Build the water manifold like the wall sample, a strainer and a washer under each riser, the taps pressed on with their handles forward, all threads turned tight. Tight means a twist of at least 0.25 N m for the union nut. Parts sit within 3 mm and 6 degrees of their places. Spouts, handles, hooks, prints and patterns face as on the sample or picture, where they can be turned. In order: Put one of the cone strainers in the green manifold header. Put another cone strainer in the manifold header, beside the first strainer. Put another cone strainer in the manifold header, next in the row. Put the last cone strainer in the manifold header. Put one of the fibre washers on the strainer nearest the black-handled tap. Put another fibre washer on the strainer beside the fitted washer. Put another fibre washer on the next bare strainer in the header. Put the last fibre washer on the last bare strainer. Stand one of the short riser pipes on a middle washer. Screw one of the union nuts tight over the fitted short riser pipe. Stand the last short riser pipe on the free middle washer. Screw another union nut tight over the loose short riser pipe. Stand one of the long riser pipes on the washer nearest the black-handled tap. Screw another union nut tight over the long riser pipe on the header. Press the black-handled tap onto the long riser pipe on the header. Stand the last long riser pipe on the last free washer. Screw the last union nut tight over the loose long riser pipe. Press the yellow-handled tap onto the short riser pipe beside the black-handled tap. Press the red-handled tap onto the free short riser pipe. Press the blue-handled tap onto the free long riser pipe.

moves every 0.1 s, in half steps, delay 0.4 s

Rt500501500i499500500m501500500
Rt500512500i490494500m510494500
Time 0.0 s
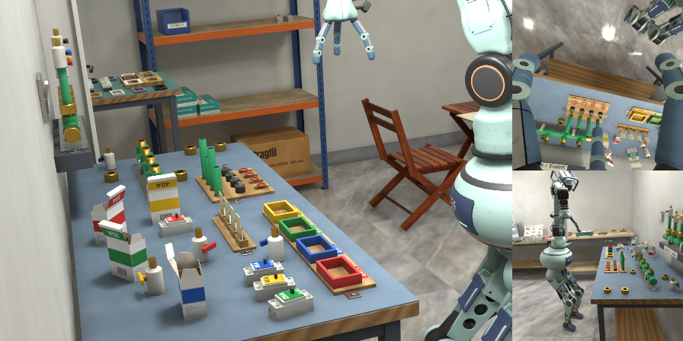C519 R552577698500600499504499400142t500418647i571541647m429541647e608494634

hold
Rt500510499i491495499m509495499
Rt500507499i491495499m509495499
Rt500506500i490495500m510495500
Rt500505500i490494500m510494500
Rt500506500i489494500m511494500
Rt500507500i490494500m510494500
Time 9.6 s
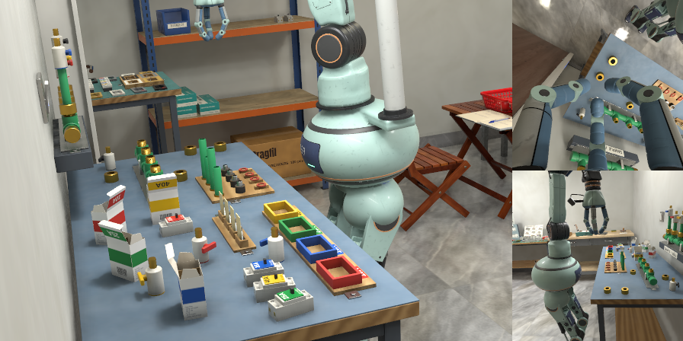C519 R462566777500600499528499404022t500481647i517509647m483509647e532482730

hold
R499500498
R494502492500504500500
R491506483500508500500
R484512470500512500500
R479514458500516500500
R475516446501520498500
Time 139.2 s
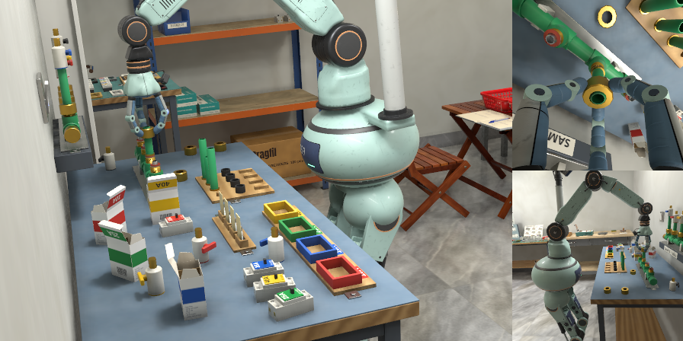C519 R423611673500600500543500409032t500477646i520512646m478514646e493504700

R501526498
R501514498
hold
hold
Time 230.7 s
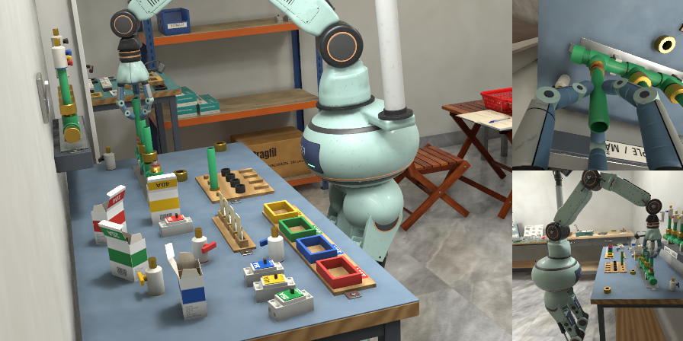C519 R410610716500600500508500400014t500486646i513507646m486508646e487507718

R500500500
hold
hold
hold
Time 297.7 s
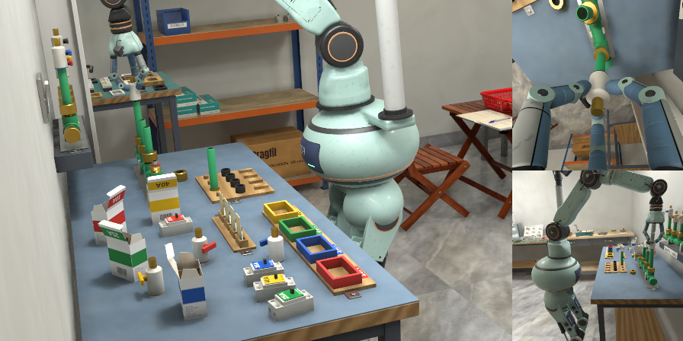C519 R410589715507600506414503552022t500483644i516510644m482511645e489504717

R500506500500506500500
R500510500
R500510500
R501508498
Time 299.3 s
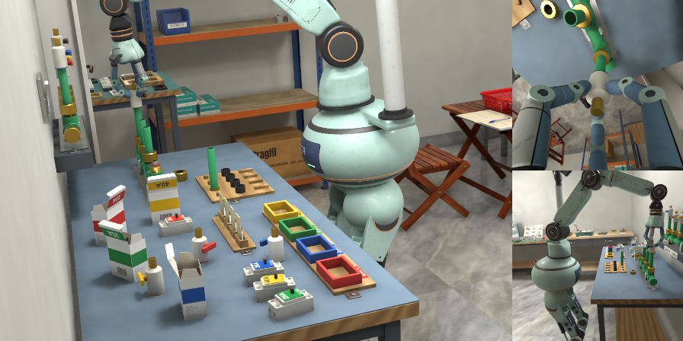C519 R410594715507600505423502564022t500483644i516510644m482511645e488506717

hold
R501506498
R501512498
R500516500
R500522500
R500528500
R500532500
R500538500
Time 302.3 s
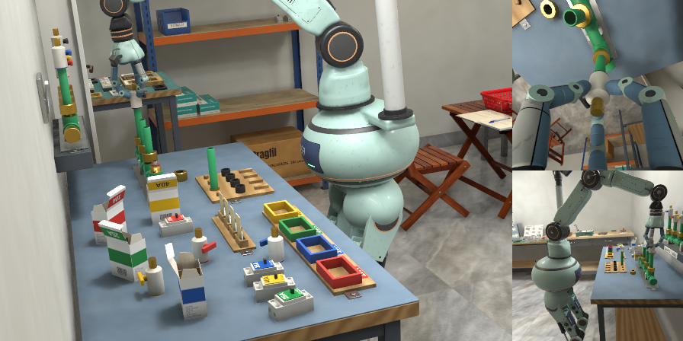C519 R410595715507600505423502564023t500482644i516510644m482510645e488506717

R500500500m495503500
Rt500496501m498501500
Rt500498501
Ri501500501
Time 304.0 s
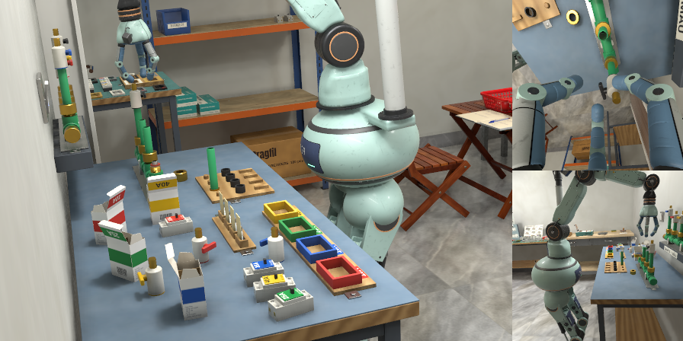C519 R419582705505600504412502547043t500471646i525515647m474515647e499497714

R554534441496464501500
R556534442498464501500
R556532442498466499500
R554534441498466499500
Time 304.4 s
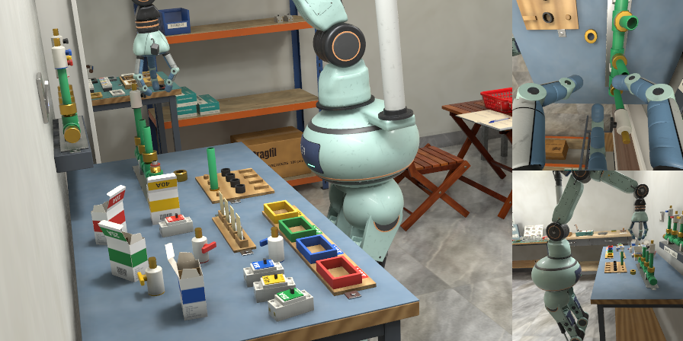C519 R431589692503600503402502522043t500471646i525515647m474515647e506492710

R554534439498464501500
R554532441498464501500
R556534442498464501500
R553532443498466499500
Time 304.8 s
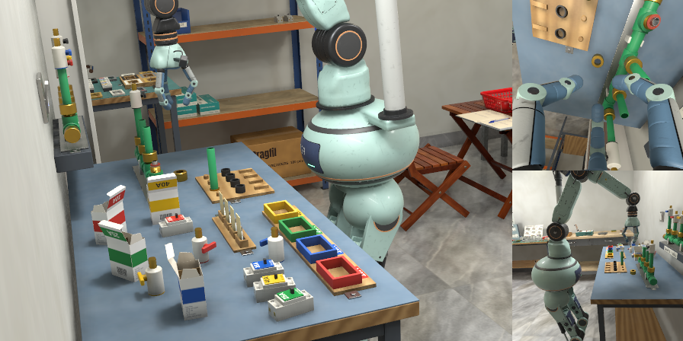C519 R443597679502600502400502495043t500471646i525515647m474515647e512490706

R547528450498470499500
R538528459498476501500
R525524474498486501500
R512520487498492499500
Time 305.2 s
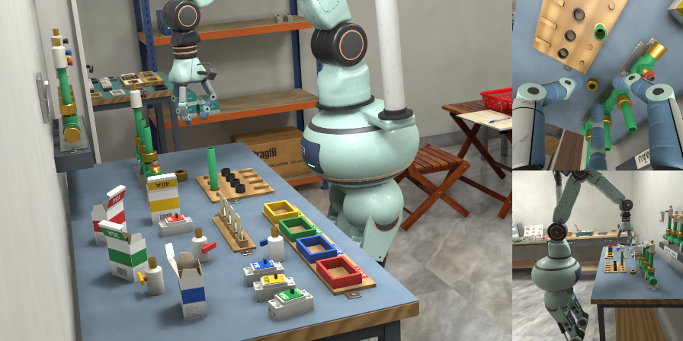C519 R456604666500600502405501468043t500471646i525515647m474515647e515490701

R504510495
hold
hold
hold
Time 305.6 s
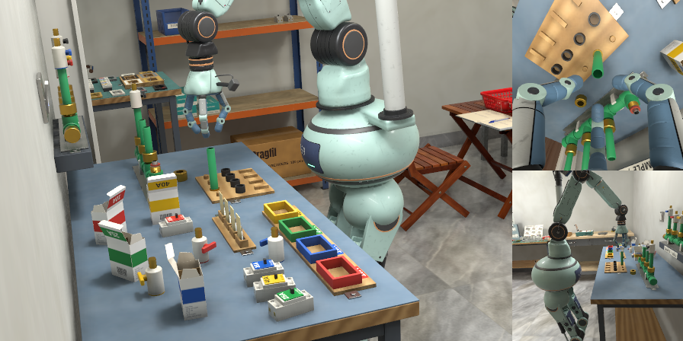C519 R464610657499600501413500451043t500471646i525515647m474515647e516491697

R499512502t500505500i495497500m505497500
R499524502
R500542500t500505500i495497500m505497500
R500554500t500504499i494496498m506496498
R500562500t500517493i478487488m522487488
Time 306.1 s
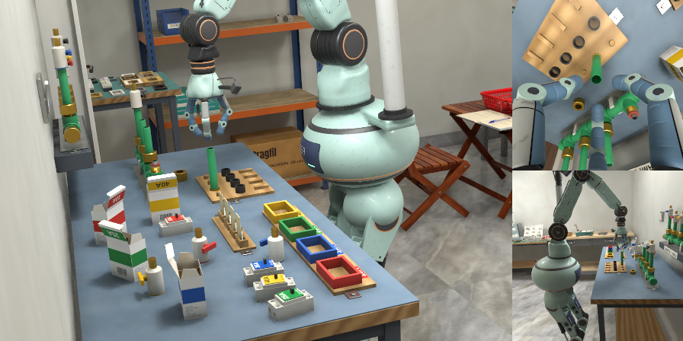C519 R465612656499600500414500450043t500471646i525515647m474515647e515491696

R500562500t500507498i491494496m510494496
R500548500t500496502i506503503m495503503
R501538502t500495503i509505505m492504504
R500526500t500495502i509505504m492504503
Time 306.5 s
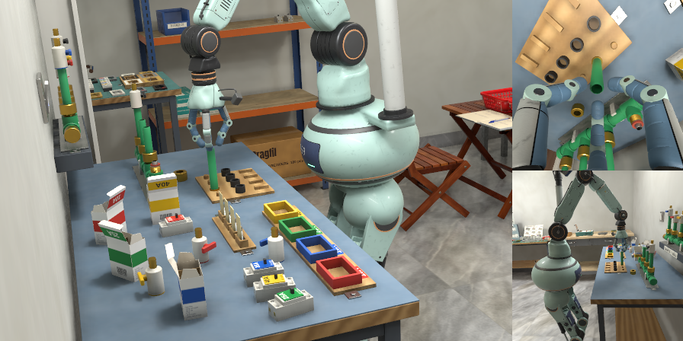C519 R465620656500600500413500450029t500477646i519511647m480511647e511494693

R500516500t500499501i503502501m497502501
R500508500
Rt500501499i499499499m501499499
hold
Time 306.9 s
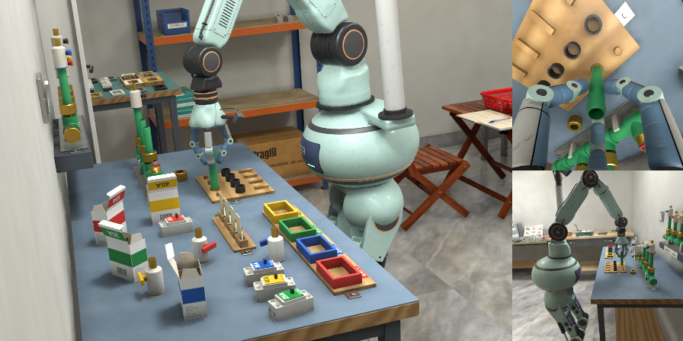C519 R464631657500600500413500450024t500479646i517510646m483510646e506499689

hold
hold
Rt500504500i495498500m504498500
hold
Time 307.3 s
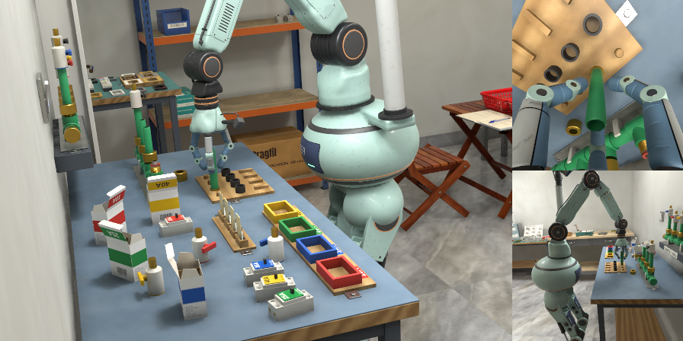C519 R464633657499600500413500450030t500478647i520511647m480512647e504500688

Rt500504500i495498500
Rt500504500i495497500m504498500
Rt500504500i496497500m504498500
Rt500499500i498498500m499500500
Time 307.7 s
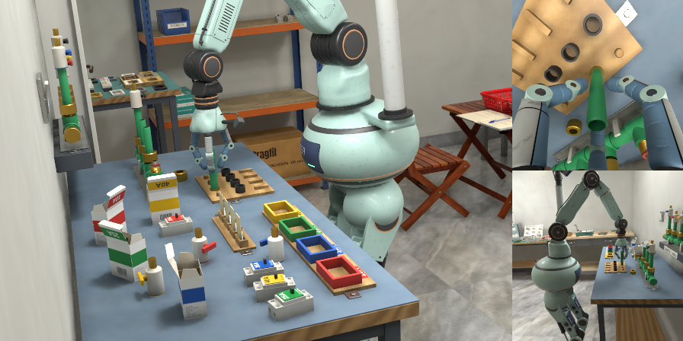C519 R464633657499600500413500450027t500479646i519511647m482511646e504500688

Rt500504498i494496496m506496497
Rt500509495i488493492m512493493
R500498500i489494494
R500490500
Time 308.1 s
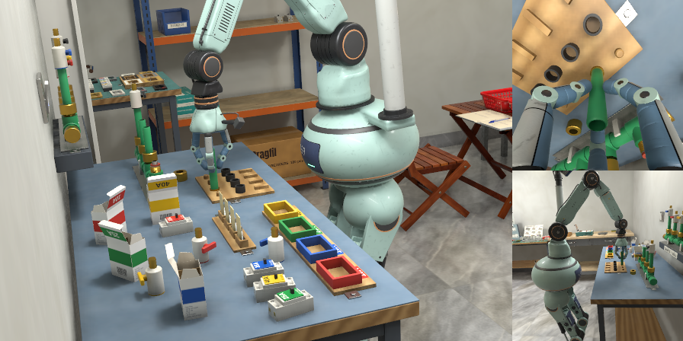C519 R464633657499600500413500450017t500483647i514508647m485509647e504500688

R498478499500498500500
R492464500500492500500m510494495
R482456497500482500500i490494494
R472456496500472500500
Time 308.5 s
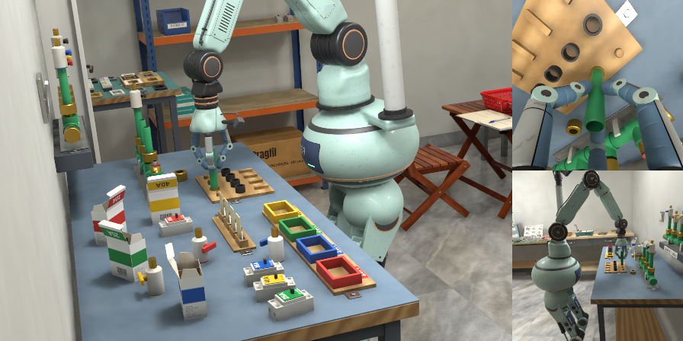C519 R464633657499600500413500450015t500484646i512507646m486508646e505500688

R464462493500466500500t500509496i489493494m511494494
R462470495500464500500m512494494
R464476495500464500500
R462476495500462500500
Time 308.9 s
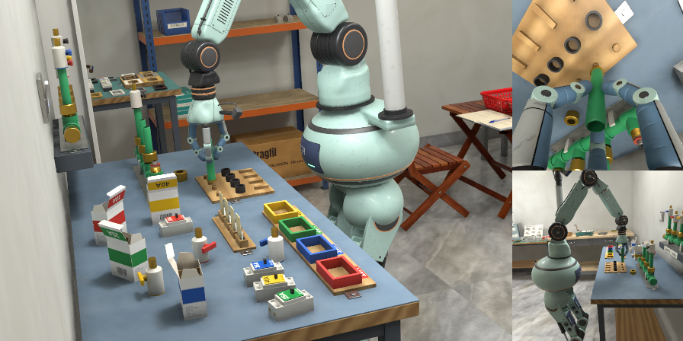C519 R463626656499600500417499444015t500484646i512507646m486508646e507497691

R462476495500464500500m511493494
R462476495500464500500
R464476493499464502500
R464476493499462502500
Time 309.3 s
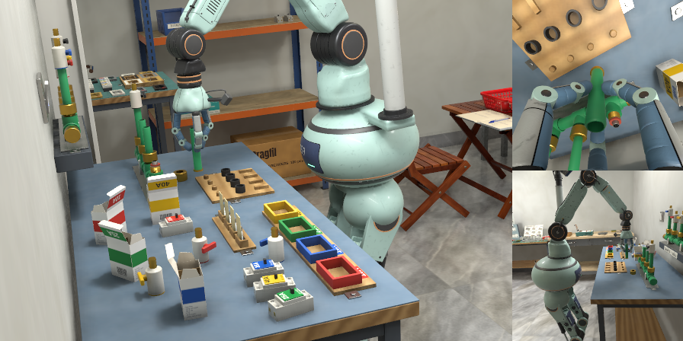C519 R455619655500600500435499424015t500484646i512507646m486508646e507497692

R464476495502464501500
R462478495502464501500
R462478495500464500500
R464476495500464500500
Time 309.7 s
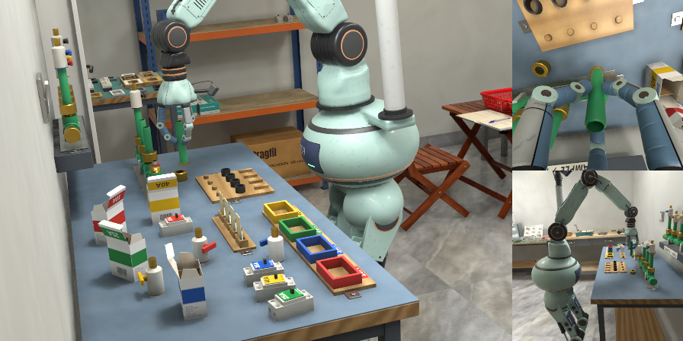C519 R446613654499600499459499409015t500484646i512507646m486508646e504498693

R464476495500462500500
R466478494500466500500
R470482495500472500500
R480496498499480502500
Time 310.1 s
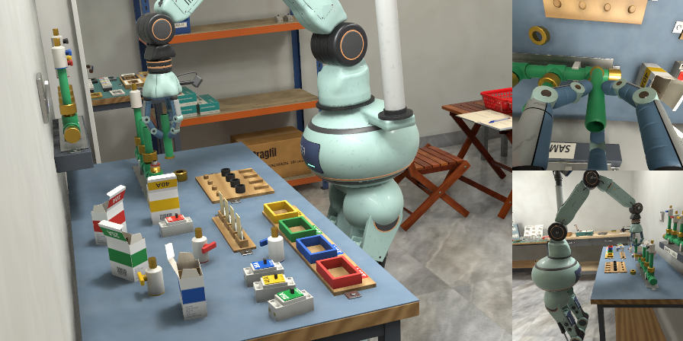C519 R438608652500600499486499401015t500484646i512507646m486508646e501501692

R488506498499488502500
hold
hold
R500500500500500500500
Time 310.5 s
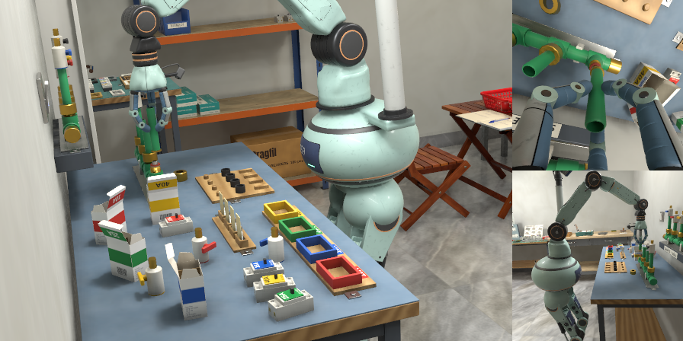C519 R431603651500600499512499401015t500484646i512507646m486508646e498503692

R502504501
R503508503
R503510503
R502510501
R500510500
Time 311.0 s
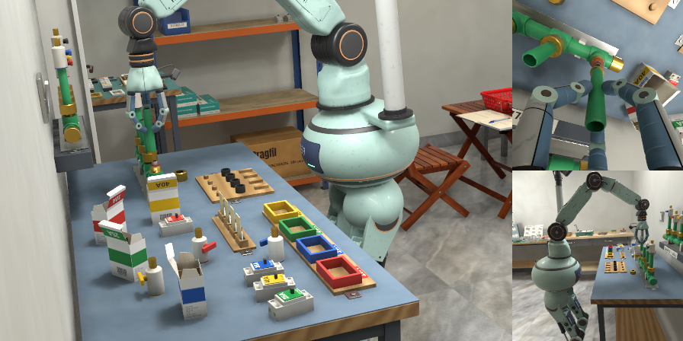C519 R429604651499600499517499402015t500484646i512507646m486508646e497504691

R500510500
R500510500
R500510500
R500512500
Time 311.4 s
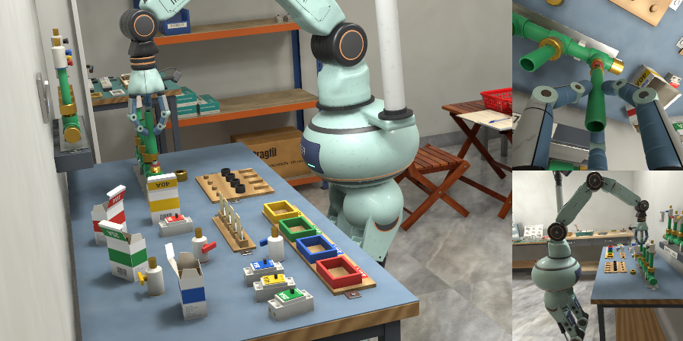C519 R430606651500600499517499402015t500484646i512507646m486508646e497504691

R500512500
R500510500
R500510500
R500510500
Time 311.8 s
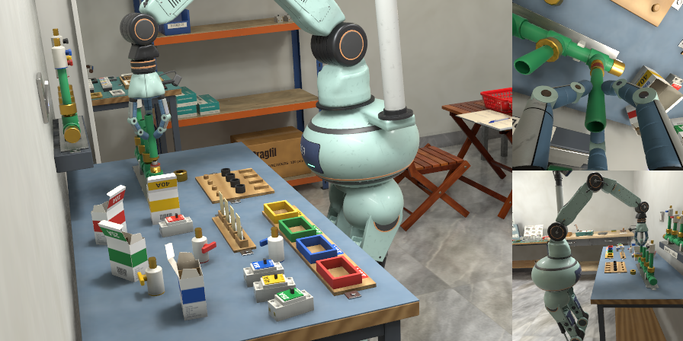C519 R430608651500600499517499402015t500484646i512507646m486508646e496505691

R500510500
R500508500
R500500500t500510496m512492493
Rt499510495i489492493m513492492
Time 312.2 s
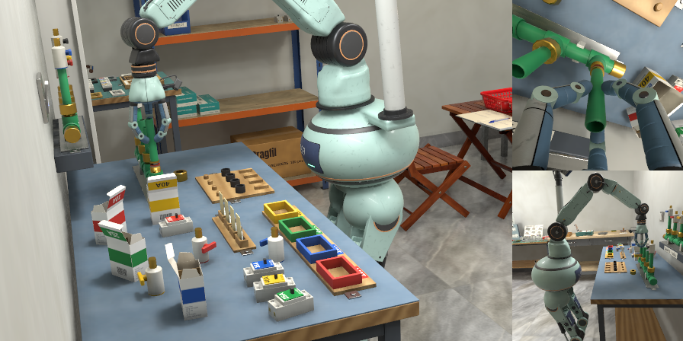C519 R430611651500600499517499401015t500484646i512507646m486508646e495506690

hold
R500500500
Rm513492493
hold
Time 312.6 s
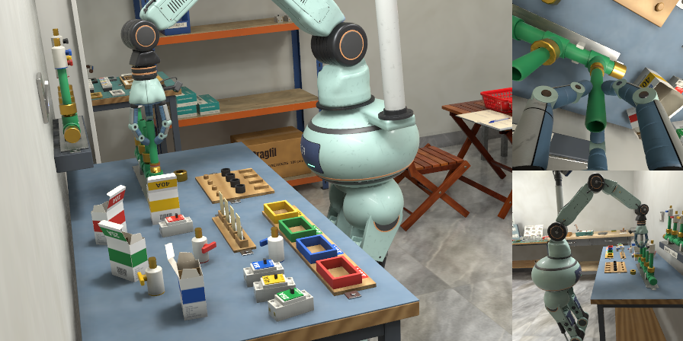C519 R430612651500600499517499401015t500484646i512507646m486508646e495506690

Rt500509496i490494495m511493494
Rt500504499i496497498m505497498
Rt500499500i501500500m499500500
Rt500497500i502501500m498501500
Rt500496500i504502500m496502500
Rt500486500i514508500m488507500
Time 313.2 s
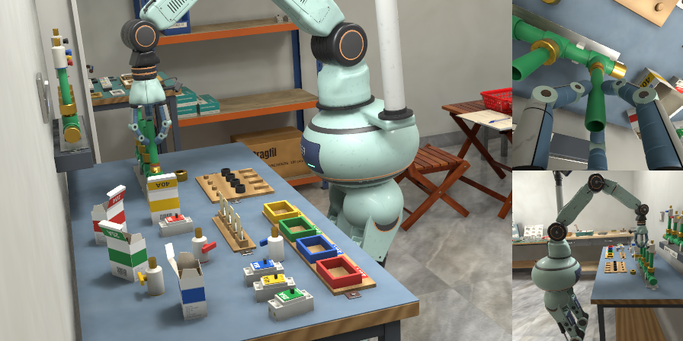C519 R430612651500600499517499401015t500484646i512507646m486508646e495506690

Rt500489500
Ri509506500m493505500
Rt500498500
hold
hold
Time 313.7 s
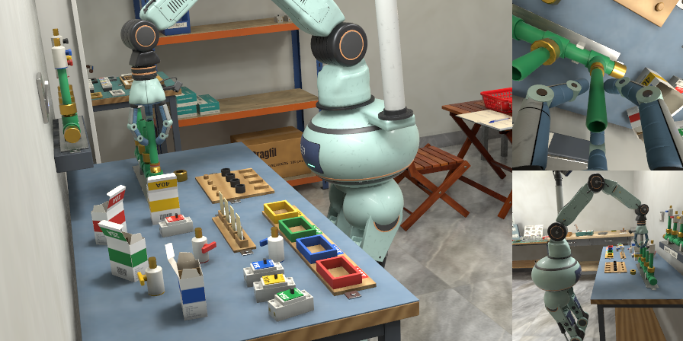C519 R430612651500600499517499401028t500477646i518510646m481511646e495506690

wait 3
R500498500
R500488500
R500474500
R500450500
R500430500
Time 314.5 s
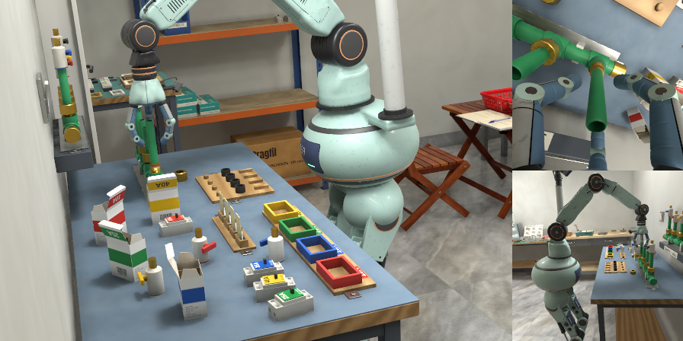C519 R430612651500600499517499401046t500469646i527516646m474515646e495506690

R503424511500494500500
R507428525501486498500
R510464543501478498500
R513504559500468500500
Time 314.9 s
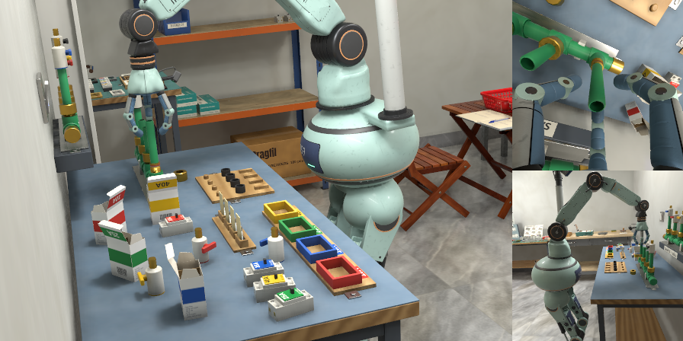C519 R430603651499600499517499402046t500469646i527516646m474515646e497504691

R515528565502464501500
R517534566502464501500
R517538566500464500500
R515540565500464500500
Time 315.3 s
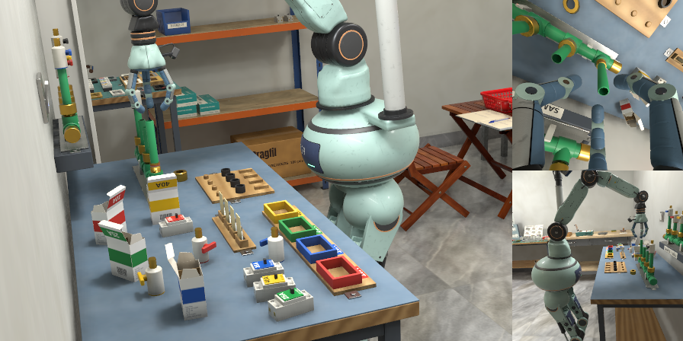C519 R432593658500600499530499405046t500469646i527516646m474515646e502498696

R515552565502464499500
R516564564502464499500
R513578552500470500500
R509592538500480500500
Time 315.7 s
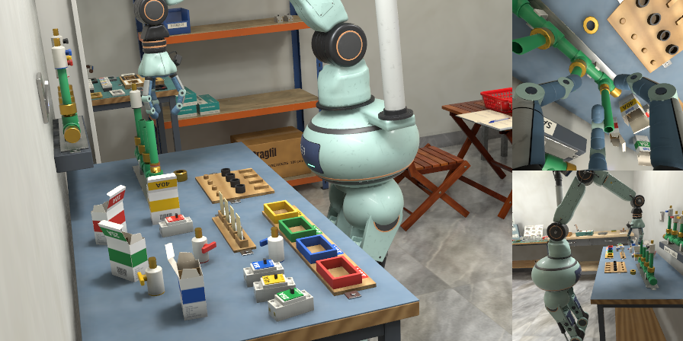C519 R435600673500600498555499417046t500469646i527516646m474515646e505495702

R506592521500488500500
R501588509
R502566501
R500544500
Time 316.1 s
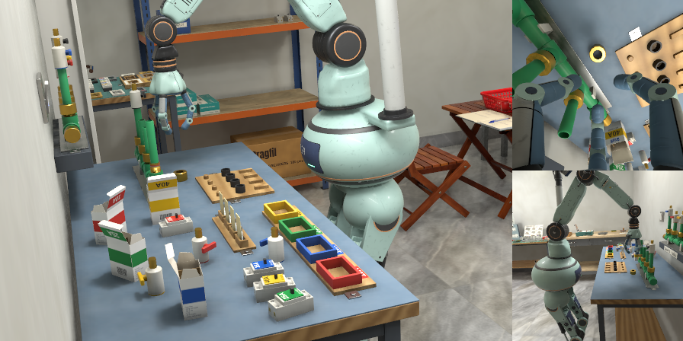C519 R438616686501600499574499432046t500469646i527516646m474515646e502496706

R500522500
R500506500
hold
hold
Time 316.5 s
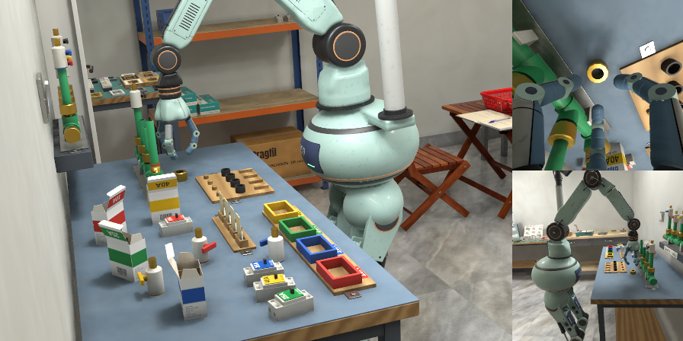C519 R439633687501600499576499435046t500469646i527516646m474515646e493503704

R502514501
R504528501
R502538501
R502542501
R502534501
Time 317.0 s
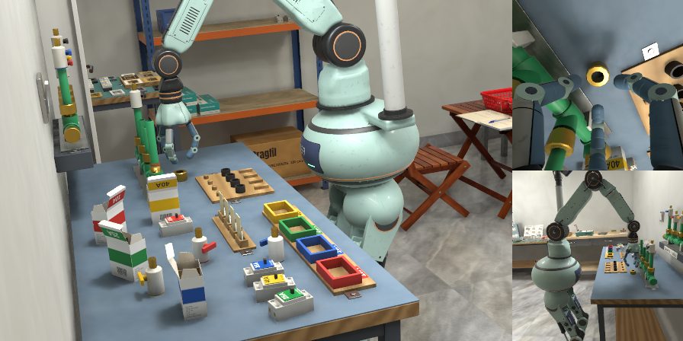C519 R439635688501600499576499435046t500469646i527516646m474515646e491505704

R502522501
R500510500
hold
hold
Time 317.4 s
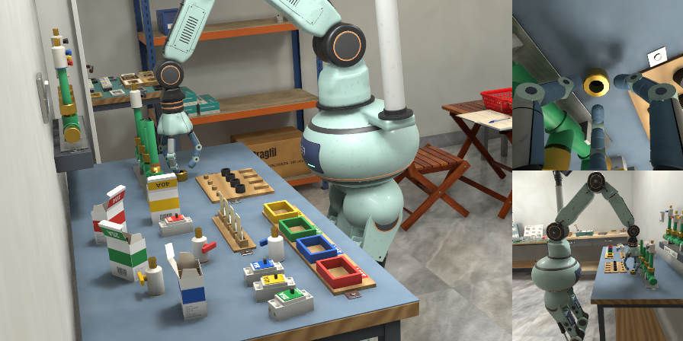C519 R439642688501600499576499435046t500469646i527516646m474515646e487509703

hold
Rt500504500i496498500m503498500
hold
Rt500504500i496498500
Rt500504500i496497500m503498500
Rt500499500m503498500
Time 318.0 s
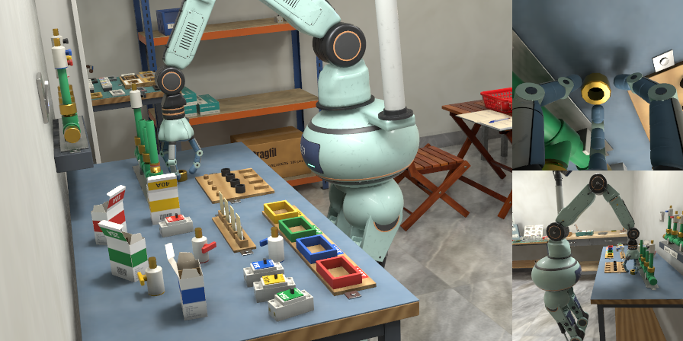C519 R439645688501600499576499435046t500469646i527516646m474515646e486511702

Ri496498500m500500501
Rt500502499i498499499m502499499
Rt500508498i493496497m507496497
Rt500510498i491495496m510494496
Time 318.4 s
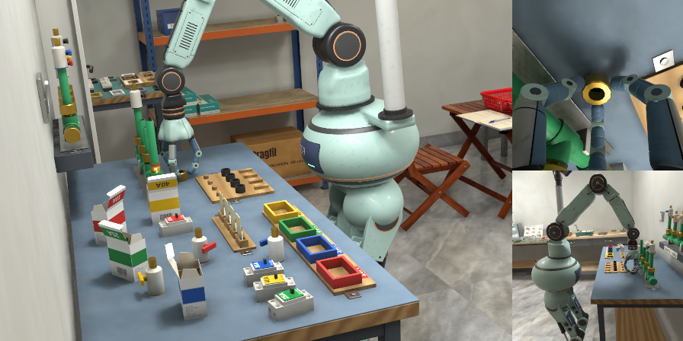C519 R439645688501600499576499435037t500474646i522513646m477514646e486511702

Rt500508498
R500498500
R500496500
R500492500
R500488500
R501476498
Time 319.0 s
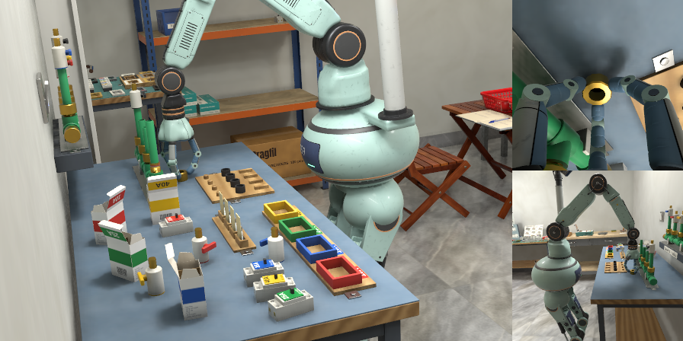C519 R439645688501600499576499435033t500475646i520512646m478513646e486511702

R501458498
R499436496500496500500t500507497i490494496
R499418491500492500500t500508497i489494495m511494496
R495408484500488500500t500510496i488493494m512493495
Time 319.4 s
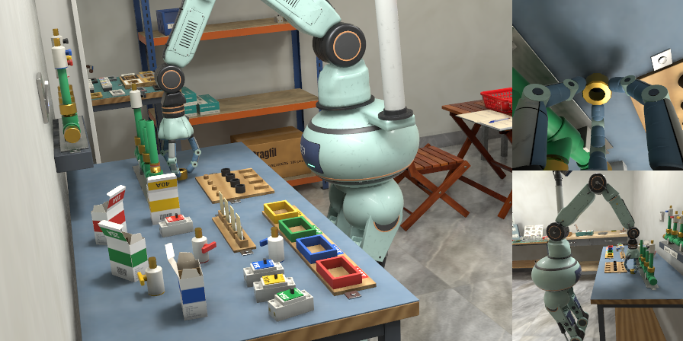C519 R439644688500600499576499435033t500475646i520512646m478513646e486510702

R492404477500484500500i487493494m513493494
R489408467500478500500
R488414459501472498500i488493494
R487426454502468499500
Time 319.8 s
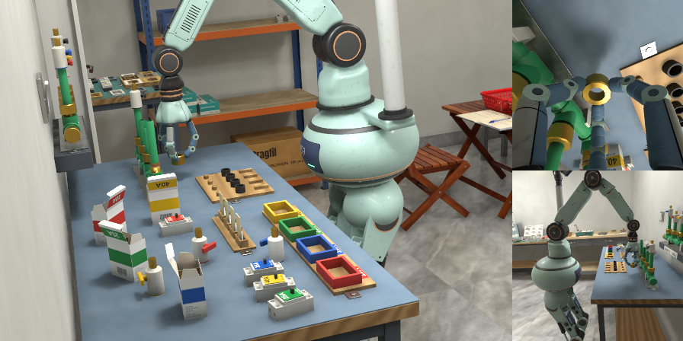C519 R439631687500600499578499437033t500475646i520512646m478513646e494503704

R486438450500464500500
R486450450500464500500
R486458452500466500500
R486464452500466500500
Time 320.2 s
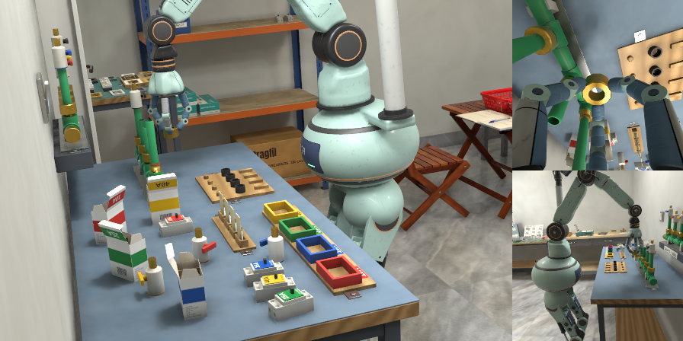C519 R437610680500600499587499451033t500475646i520512646m479513646e502496704

R486466452500466500500
R486464450500466500500
R486464450498466499500
R487472452498466499500
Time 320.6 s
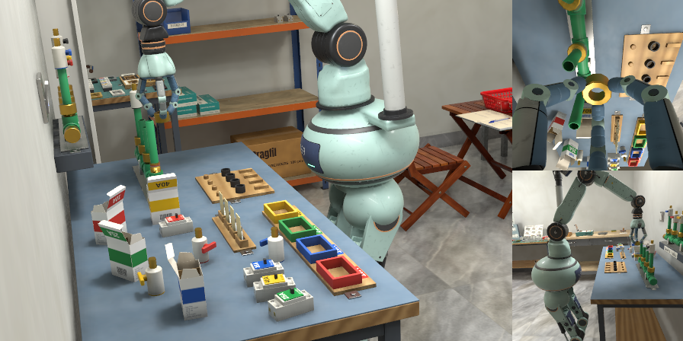C519 R434598669500600500597500476033t500475646i520512646m479513646e504496701

R488484459500470500500
R490500470500478500500
R495516484500490500500
R499518496500496500500
